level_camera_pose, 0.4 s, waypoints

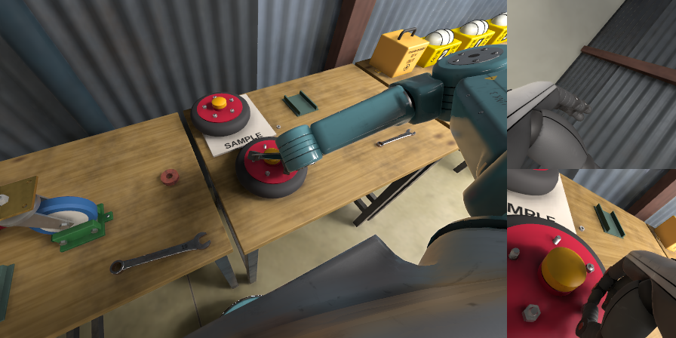R 100 479 354, 0 100 -1, 32 1 95, 0, tips 18 41 103, 20 55 105, 6 44 73. L -552 -96 72, -35 -2 94, 90 26 34, 96, tips 15 12 123, 21 -106 124, 4 -106 125. Base. Head -25 54. Camera 535, 0 81 59, 100 0 0
R525620339500600499532501595000t500500500i500500500m500500500 L362476268465498594590526534096t500500500i500500500m500500500 B500500500 E500500

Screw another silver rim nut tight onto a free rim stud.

R525620338500600500587500549000t500501500i500498500m500500497
